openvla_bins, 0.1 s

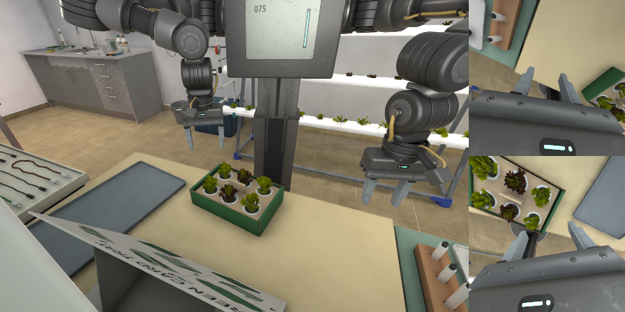R -84 -35 674, 4 84 55, -100 8 -5, 80. L 323 95 491, 5 83 55, -98 -5 17, 50. Base. Camera 533, -4 -83 -55

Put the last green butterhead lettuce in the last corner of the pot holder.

128 119 132 128 128 128 186 128 128 128 128 128 128 115 128 128 128
